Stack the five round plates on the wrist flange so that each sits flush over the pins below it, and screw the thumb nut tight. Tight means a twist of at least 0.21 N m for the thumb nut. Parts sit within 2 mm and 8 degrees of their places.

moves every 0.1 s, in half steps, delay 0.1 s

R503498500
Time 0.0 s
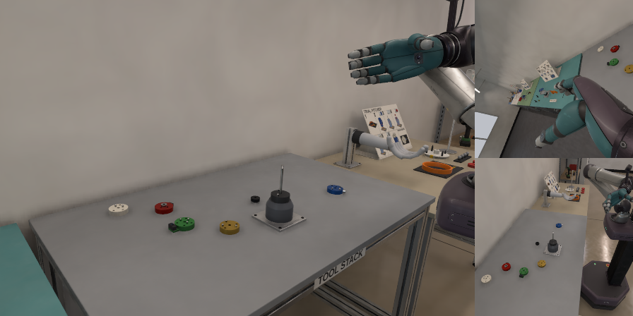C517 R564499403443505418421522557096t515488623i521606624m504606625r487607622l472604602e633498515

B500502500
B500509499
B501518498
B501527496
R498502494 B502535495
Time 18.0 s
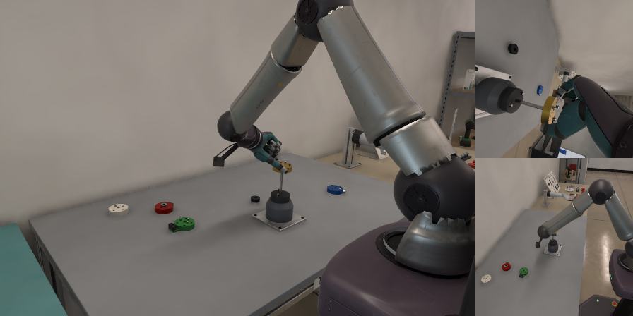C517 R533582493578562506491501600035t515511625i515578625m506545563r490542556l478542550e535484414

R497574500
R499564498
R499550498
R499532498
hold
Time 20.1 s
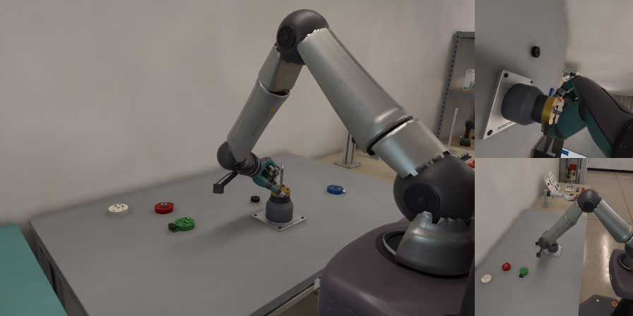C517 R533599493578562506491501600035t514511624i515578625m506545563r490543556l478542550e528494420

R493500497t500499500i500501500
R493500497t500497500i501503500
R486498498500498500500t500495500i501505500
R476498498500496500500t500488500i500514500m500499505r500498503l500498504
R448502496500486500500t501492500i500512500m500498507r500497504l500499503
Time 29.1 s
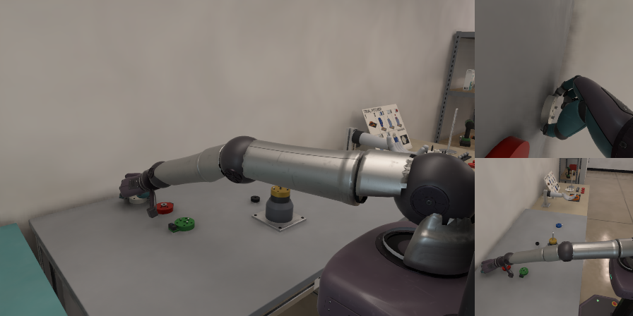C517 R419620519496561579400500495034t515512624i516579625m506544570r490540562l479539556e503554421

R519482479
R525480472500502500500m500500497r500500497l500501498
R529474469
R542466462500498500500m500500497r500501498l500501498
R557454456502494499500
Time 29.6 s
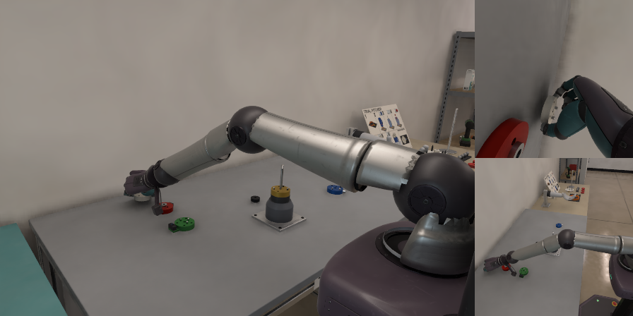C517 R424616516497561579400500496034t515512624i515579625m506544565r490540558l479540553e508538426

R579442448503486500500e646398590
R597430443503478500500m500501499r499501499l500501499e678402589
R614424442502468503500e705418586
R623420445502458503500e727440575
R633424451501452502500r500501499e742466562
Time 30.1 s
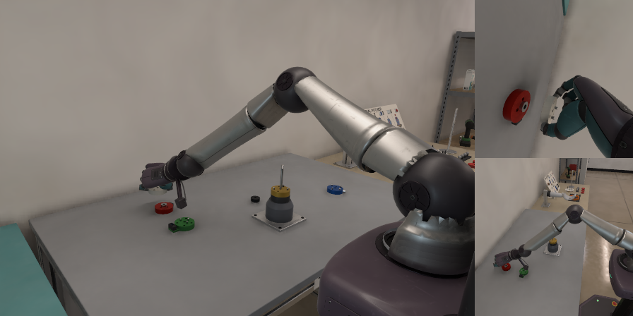C517 R440606507490559580401500487035t515512624i515579625m506544563r490542557l478542552e535519442

R636426456501450502500
R641428463501448502500
R647430468501446502500
R653432473501444502500
R657436478501444502500
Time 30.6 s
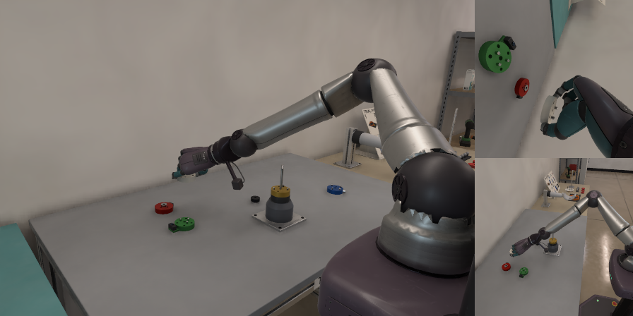C517 R466591498463558573411500455035t515512624i515579625m506545563r490542556l478542551e580515451

R658440483500444500500e687568459
R657444485500442500500e655562452
R657450488497440500500
R655456492497436500500
R651462494496432498500
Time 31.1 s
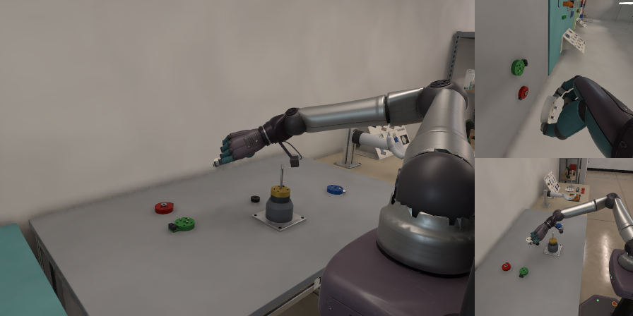C517 R495578494438557554435501424035t515512624i515579625m506545563r490542556l478542551e616526444

R646470498495428496500
R637480502495426496500
R622492505496424495500
R603504507496426495500
R582514505495434494500
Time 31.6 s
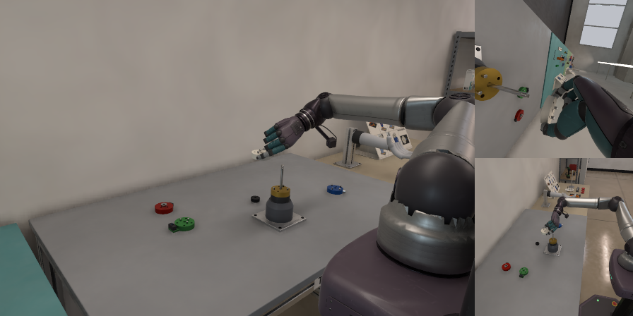C517 R523571492421558519477501403035t515512624i515579625m506545563r490542556l478542551e622532442

R561522503495450494500
R543526501496468495500
R526524498
R513518498498492497500
Rt500519498r500501500
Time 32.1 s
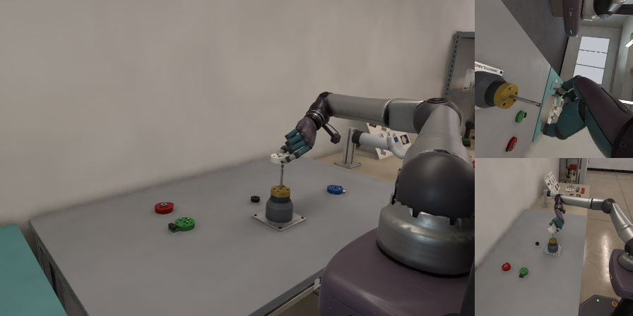C517 R535573492420560493509501400035t515512624i515579625m506545563r490542556l478542551e614536447

hold
R499504498
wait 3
R499502498
hold
R500504497
hold
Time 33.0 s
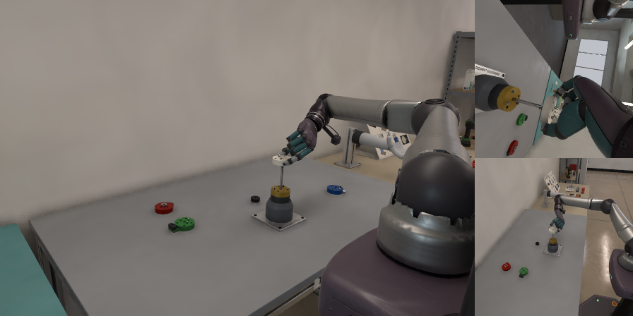C517 R536575492421561491511500401035t515512624i515579625m506545563r490543556l478542551e613536447

hold
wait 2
R497500500500502500500
R497500500502504499500
hold
R499502498
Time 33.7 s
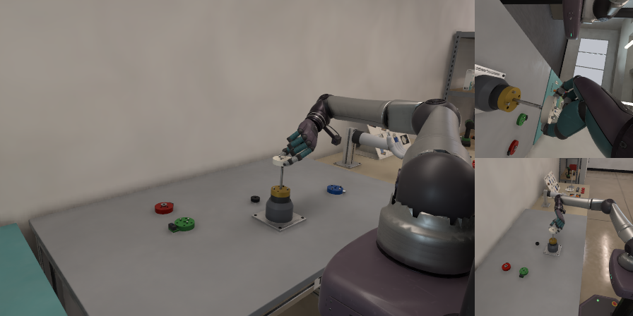C517 R536575492421561492510500401035t515512624i515579625m506545563r490543556l478542551e614536447

R499506498
R499514498
R499530498
R499544498
R499554498
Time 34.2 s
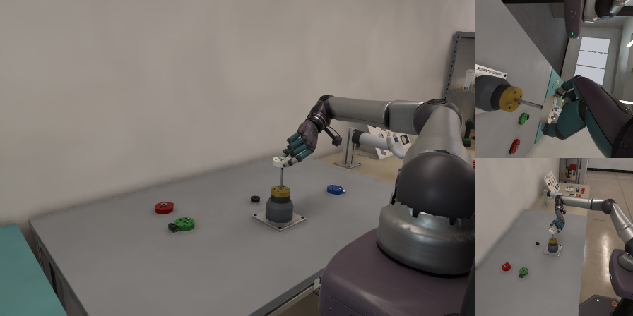C517 R536576492421561493509501400035t515512624i515579625m506545563r490543556l478542551e614536447

R496560498
R496562498
R496560498
R499552498
R499542498e496532505
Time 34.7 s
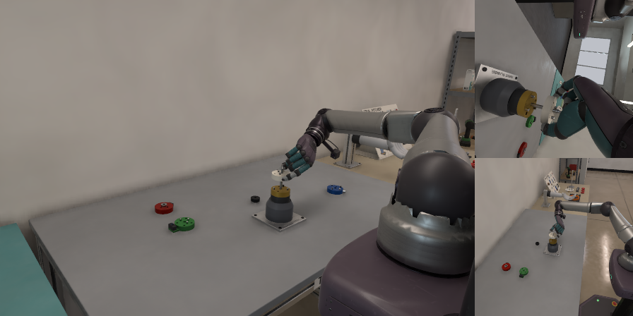C517 R536587492421561493509500400035t515512624i515579625m506545563r490543556l478542551e614542448

R499528498e500524500
Re500518500
hold
hold
hold
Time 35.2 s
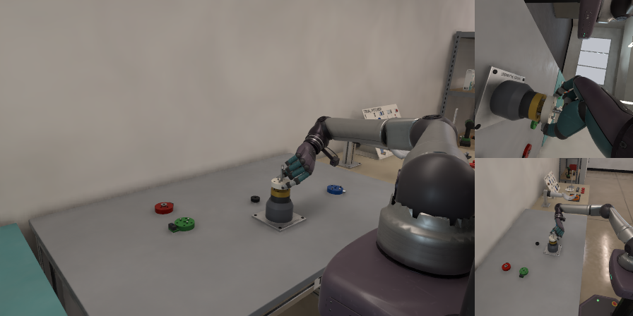C517 R536593492421561493509501400035t515512624i515579625m506545563r490543556l478542551e614545448

hold
R497504500
R497506500
R497510500
R498512497
R498514497
R498514497e500518500
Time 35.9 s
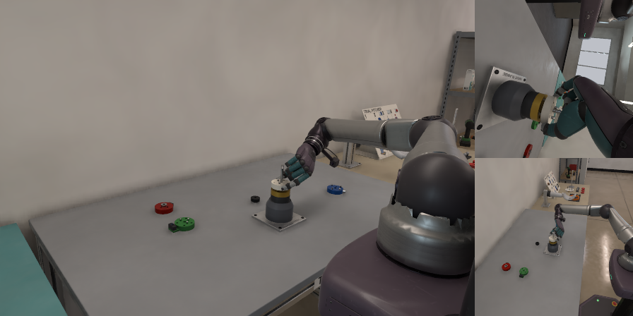C517 R536594492421561493509500400035t515512624i515579625m506545563r490543556l478542551e614546448

hold
R497506500
hold
R497504500
hold
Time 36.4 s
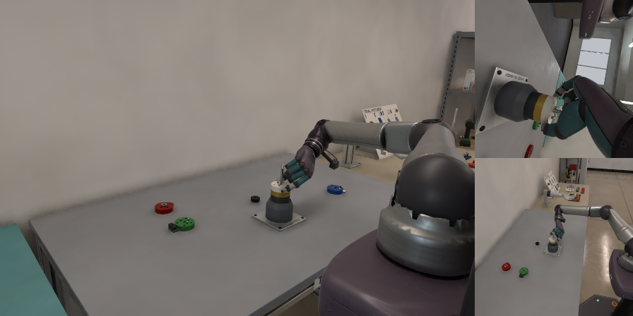C517 R536595492421561493509501400035t514512624i515579625m506545563r490543556l478542551e614548448

hold
R499502498t501510499i501491499
Rt501500500i501500500
R502500499t500498500i500502500
R504500499499502498500t500496500i500504500
R514498499499506498500t500490500i500511500m500499503r500499502l500499501
R526498498500514500500t500490500i500512500m500500506r500500504l500498504
R546500499500530500500t500494500i500508500m500498507r500498506l500499503
R563502502500548500500i500502500m500500506r500499503l501498503
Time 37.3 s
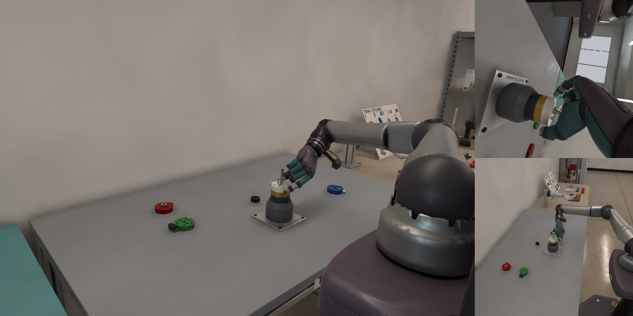C517 R538595493421561495507500400049t514503625i515590625m506544566r490542558l478541553e616547447

R572506507500566500500m500500505r500500502l501499504
R574510511500578500500r500500502l501499504
R572512517500584500500m500500502e608502397
R566516524500588500500m500500501r500500502e596502397
R562518532500588500500m500500501r500500502l500500501e579502404
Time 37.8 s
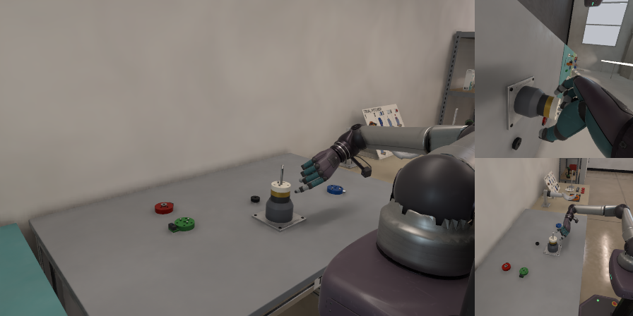C517 R552596496426562528464500407052t514501624i515592625m506544573r490541563l479539558e637546431

R558520539500588500500e562500416
R554522547500588500500r500499501
R550522555500588500500r500499501
R546526560502588499500
R542526566502586499500
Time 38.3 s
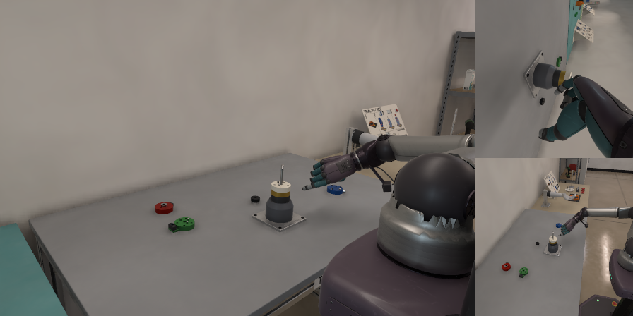C517 R565600505456562565418500443052t514501624i515592625m506544574r490541565l479539559e649544415

R539528571502586499500
R534528574502586499500
R529528578502586499500
R529526581502586499500
R527524582502588499500e387398596
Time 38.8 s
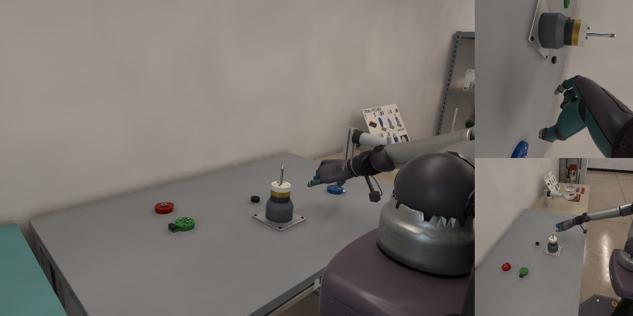C517 R574605520500562578400500499052t514501624i515592625m506544574r490540566l479539559e647532416

R526522585503588498500e360408606
R528520583503590498500e342426606
R530516582502588496500e333448601
R529512578502588496500e338472590
R527512575502584496500
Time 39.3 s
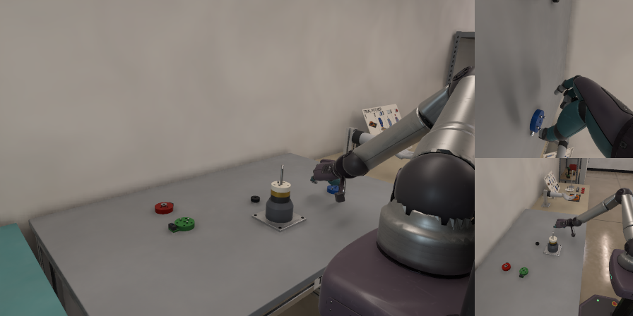C517 R582610536543562565417500555052t514501624i515592625m506544574r490540566l479539559e621515436

R525512566502574496500
R521512556502562496500
R515510541502544499500
R508510529502530499500
R504508516
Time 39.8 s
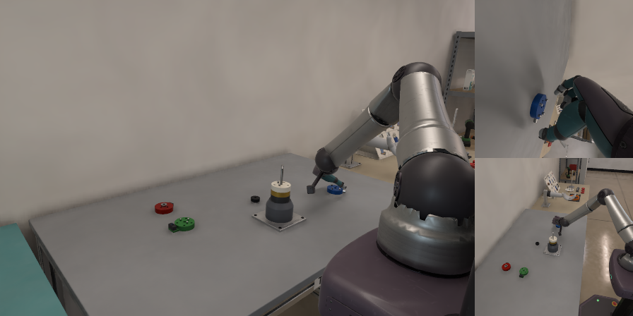C517 R590613547570561538452500588052t514501624i515592625m506544574r490540566l479539559e597516448

hold
hold
hold
hold
hold
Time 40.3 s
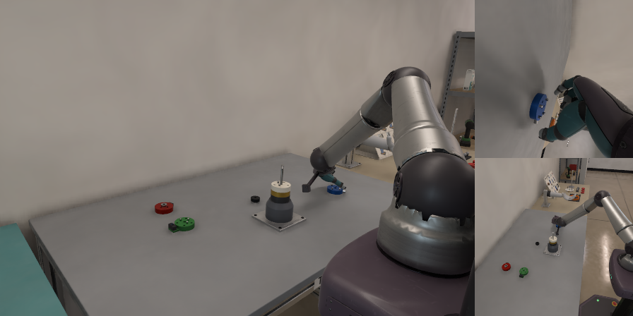C517 R591614549572561533459500591052t514501624i515592625m506544574r490540566l479539559e594518450

hold
hold
R497500500
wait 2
R502520503
R506536508e510538510
R506544505498500501500
R505536504
R500524500
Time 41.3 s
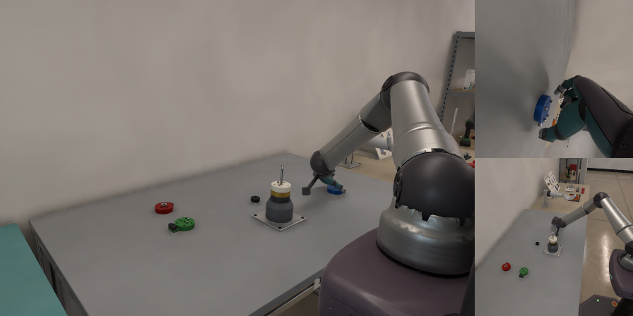C517 R592617550572561533458500591052t514501624i515592625m506544574r490540566l479539559e595522451

hold
hold
hold
hold
Rt501504500i500494500
hold
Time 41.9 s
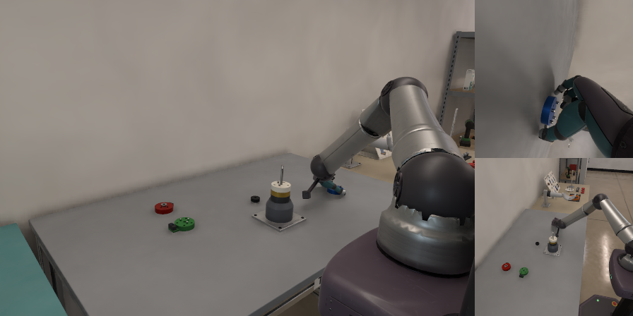C517 R592620550572561533458500591052t514501624i515592625m506544574r490540566l479539559e595524451

R499500498t500504500i500494500
Rt500504500i500494500
Rt500504500i500494500
Rt500504500i500494500
Rt500504500i500495500
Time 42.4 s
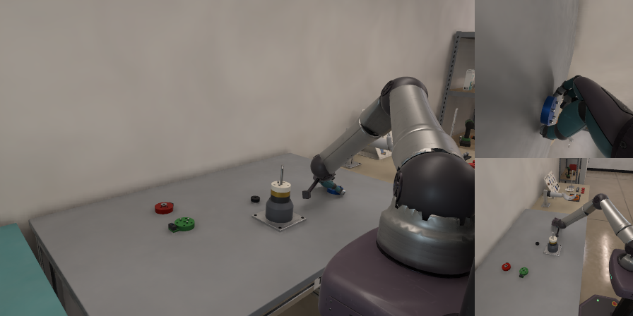C517 R592620550572561533458500591040t515507624i515582625m506544574r490540566l479539559e595524451

Rt500504500i500495500
Rt500504500i500501500
Rt501505500i501494500
Rt501511499i501488498m500500497r500500497l500501498
Rt501516498i502481497l501500497
R496498495500496500500m500500497l501501497
R490490490500492500500t501519498i502481497m500500497r500500497l501501497
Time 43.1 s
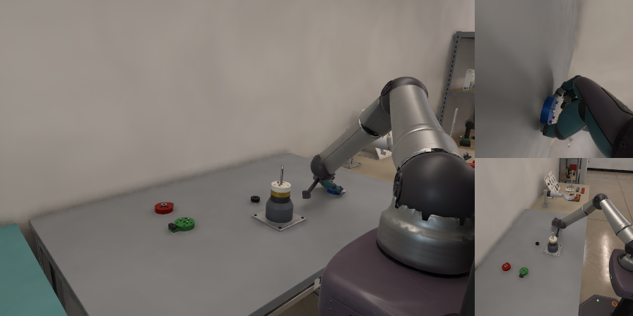C517 R592620550572561533458500591035t515510624i515578625m506544572r490540563l479539557e595524451

R476476473500482500500m500500497
R459458453500468500500m500500497r500500497l500500498
R442440433500454500500m500500497r500500497l500500498e549428455
R428424417500448500500e557418442
R417414409500446500500i501482497m500500497r500501497l500501498e552412433
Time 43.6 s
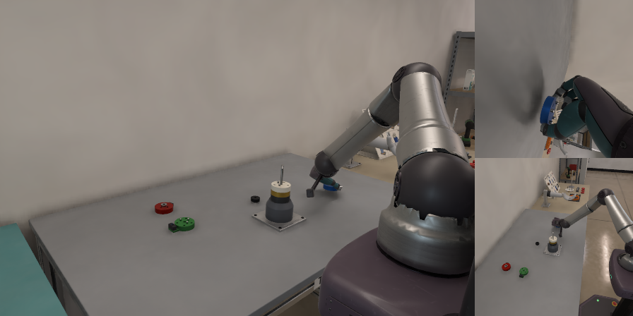C517 R585613544565561546442500582035t515510624i515577625m506544567r491540559l479540554e599516447

R411406404500448500500e542410428
R407402402499450498500m500500497r499501498l500501498e534412424
R406402400499452498500e527414421
R406402400500452500500
R405404399500452500500t500519498m500501499r500502499
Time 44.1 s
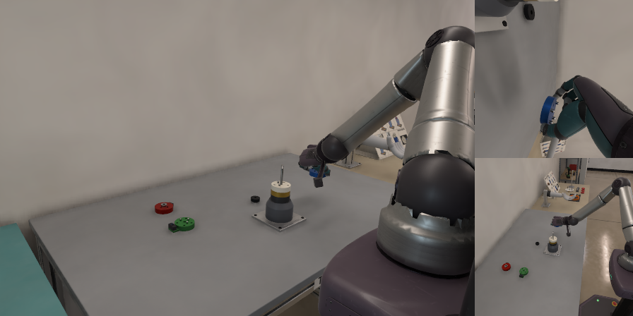C517 R567594526545561565418500557035t515510624i515577625m506544563r490541556l478541551e606498433

R406406397500452500500
R405412396499450498500
R406422397499448498500e543464422
R409434398499444498500e561490434
R418454406500446500500e570512454
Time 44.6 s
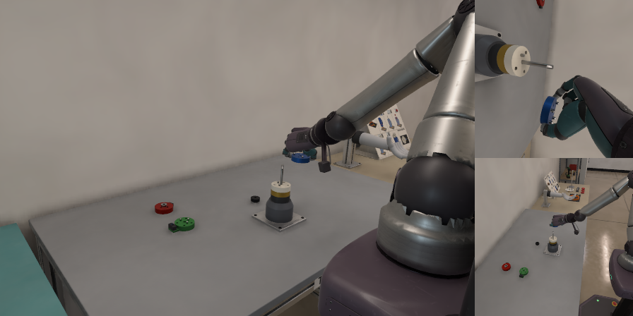C517 R548576506521561576404501526036t515510624i515577625m506545563r490543556l478541551e609483416

R428478417500452500500
R443500435500464500500
R459516453
R475518472
hold
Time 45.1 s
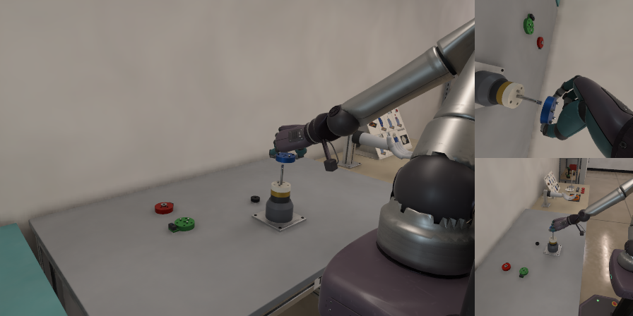C517 R535573492501561579400501500036t515510624i515578625m506545563r490543556l478541551e617485411

hold
hold
R497504500
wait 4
R496504501
hold
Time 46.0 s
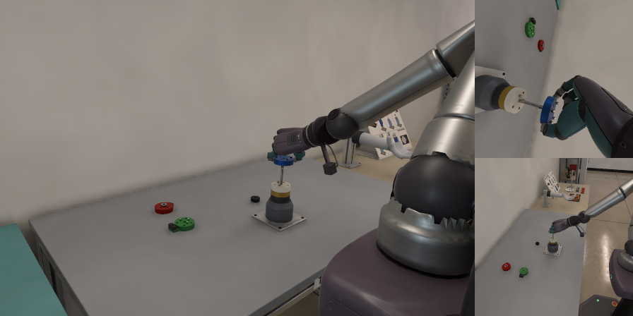C517 R535574491500561579400501499036t515510624i515577625m506545563r490543556l478541551e618486412

hold
hold
R496502501500498500500
R494502502
R494504502t499519498
R493504500
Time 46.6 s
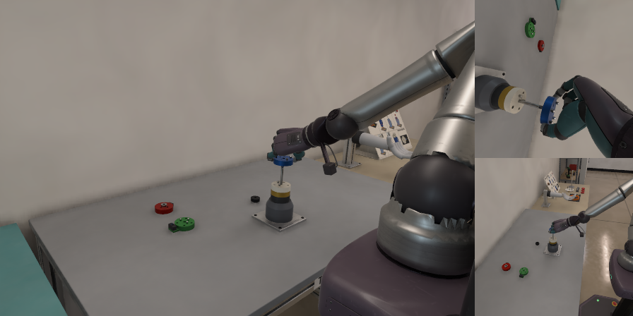C517 R534575491500561579400501499036t515510624i515577625m506545563r490543556l478541551e618486413

R494508499
R494514499
R494530499
R494546499
R497558500
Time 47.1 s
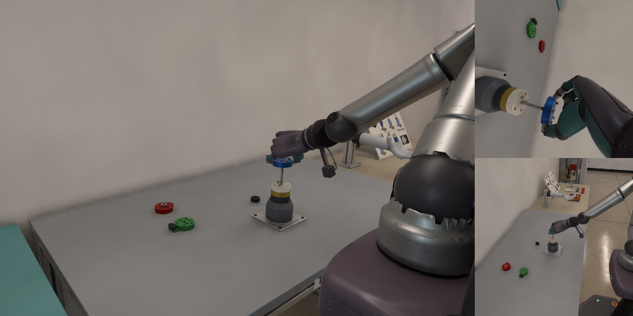C517 R534577491499561579400501499036t514510624i515577625m506545563r490543556l478541551e618487414

R497562500
R496558501
R494548499
R496532501
R497518500
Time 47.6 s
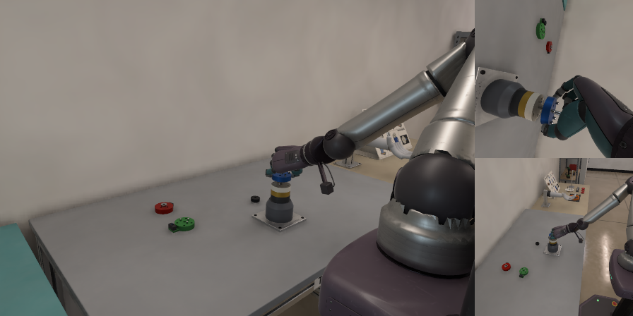C517 R534588491499561579400501499036t514510624i515577625m506545563r490543556l478541551e620495422

hold
hold
hold
Rt502519498
hold
R496504501498500501500
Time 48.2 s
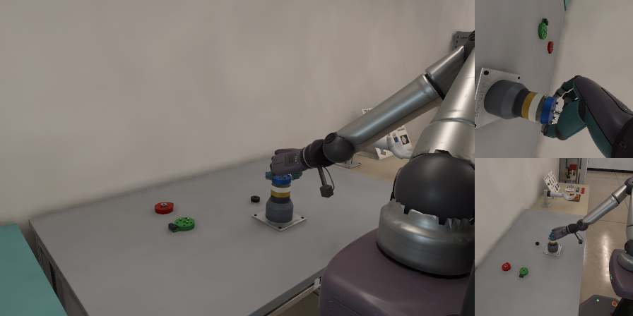C517 R534589491499561579400501499036t514510624i515577625m506545563r490543556l478541551e620497423

R497506500497502502500
R497510500
R496512498
R496516498498500501500
R496514498
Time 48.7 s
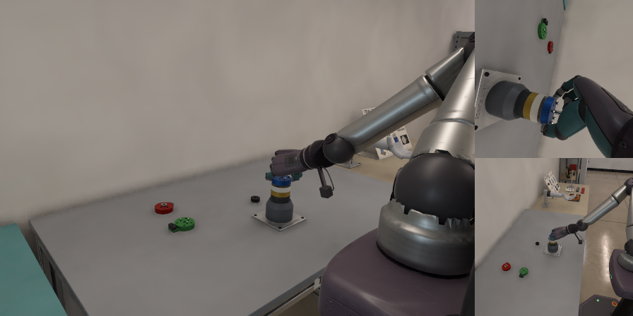C517 R534590491499562578400500499036t515510624i515577625m506545563r490543556l478541551e620498424

R497512500
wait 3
Rt501510500i501491499
R496502498t501500500i501500500
Rt500498500i500502500
R495500494t500496500i500504500
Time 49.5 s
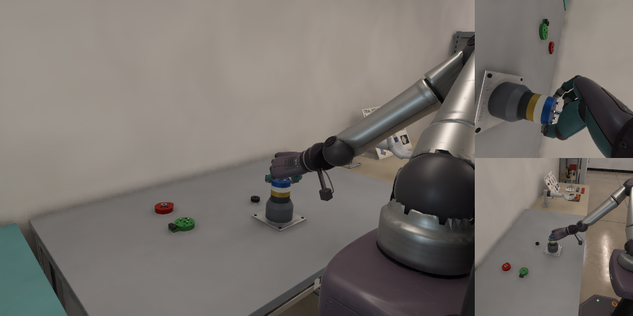C517 R534592491499563578400499499037t514509624i515578625m506545563r490543556l478541551e621499425

R497500485t501490500i500512500m500499503r500499502l500499501
R493502473t501489500i500514500m500499507r500496503l501497503e516504491
R482510451t501495500i500509500m500498507r500499505l500498505e506504498
R465522431497500500500t501500500m500500506r500499504e489504513
R433532425t500503500m500500505r500501505l500500503e456504539
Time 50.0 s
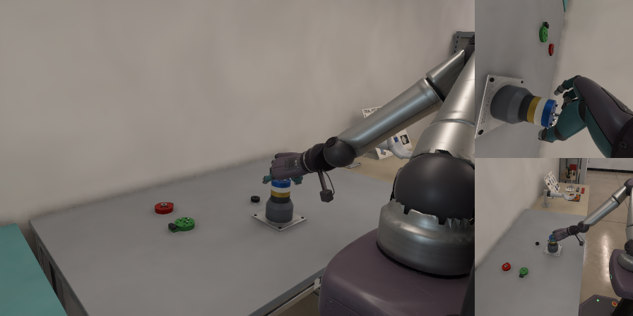C517 R533592487499563578400499499054t515498624i515592625m506543569r490540559l479539554e621499424

R404538431t500502500r500499505e421512565
R372542452497504500500m500500503l501500502e383520584
R352542469497510500500r500500502e353528591
R339540488499520498500r500500501l501500502e326534586
R334538499500530497500l500500502e311544573
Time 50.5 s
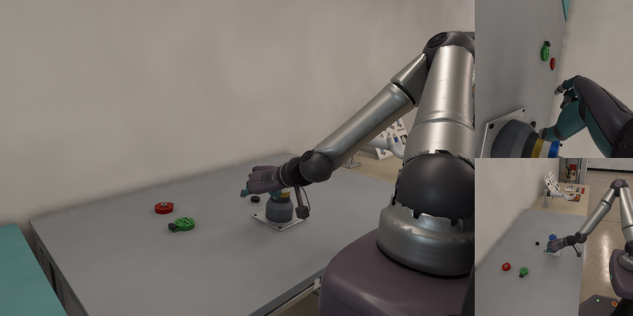C517 R515598476500564577400499501051t515501624i515592625m506543574r490540565l479539558e603501437

R334538506503536498500
R334540506503542498500
R338542504503544498500e309576519
R347542500503546498500e320584504
R369544493503544498500e344584492
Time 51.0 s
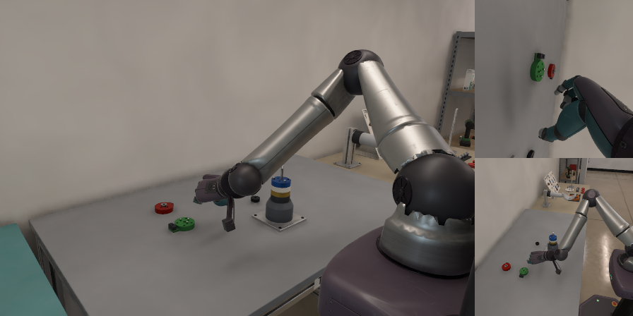C517 R483606477519563575403500525051t515501624i515592625m506543574r490540566l479539559e562512448

R395540487503540498500e371572482
R426536487503528498500e408558482
R453528490504518499500
R474520494
hold
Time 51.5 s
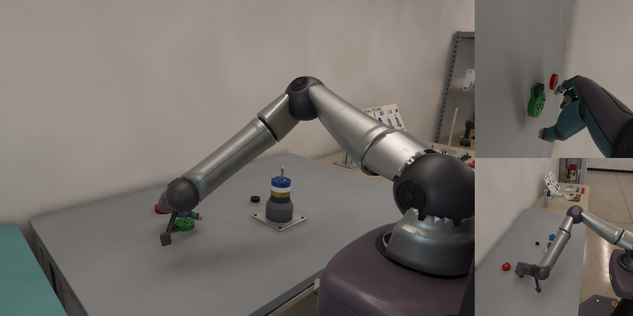C517 R464613475538561569412500547051t515501624i515592625m506543574r490540566l479539559e536526445

hold
R497502500500500500500
R499502498
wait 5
R499500498
hold
hold
hold
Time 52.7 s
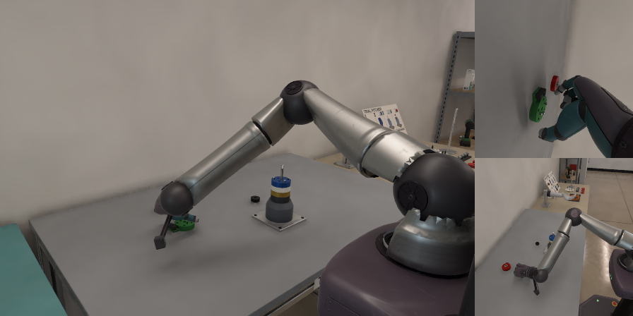C517 R463614474539561569413500549051t515501624i515592625m506543574r490540566l479539559e534528445

R504520505
R507538510498500501500
R507546510
R504538505
R500524503
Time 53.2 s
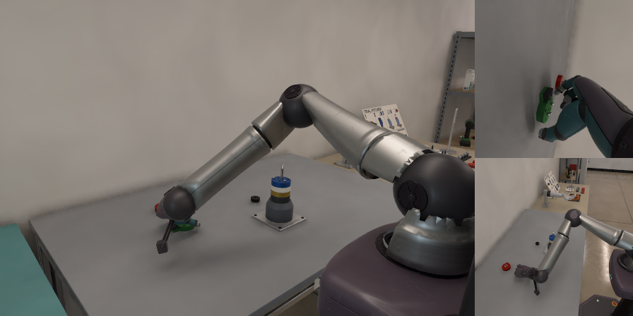C517 R464618476539562569413500549051t515501624i515592625m506543574r490540566l479539559e534530445

hold
hold
R499504498
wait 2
Rt500505500i500495500
hold
